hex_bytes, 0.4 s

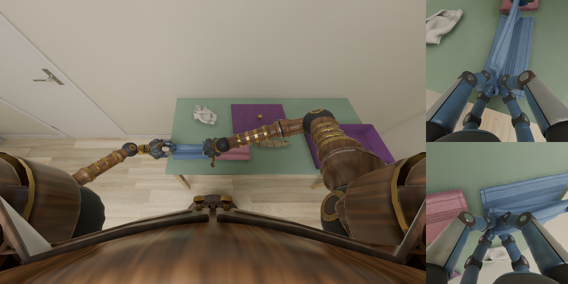R -37 913 423, -33 89 32, -59 -46 66, 5, tips 0 -13 176, 11 -3 174, -2 11 175, -13 2 176. L -278 913 427, 66 68 34, 67 -33 -66, 3, tips 0 11 176, 13 0 177, 5 -11 176, -11 2 176. Base. Head 0 62. Camera 1786, 0 88 47, 100 0 0

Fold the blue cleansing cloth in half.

89B72785E7A17947F9FFF8008008008008008008008008008008008006F284F8348E27DC83DFFF800800800800800800800800800800800800800800800800800
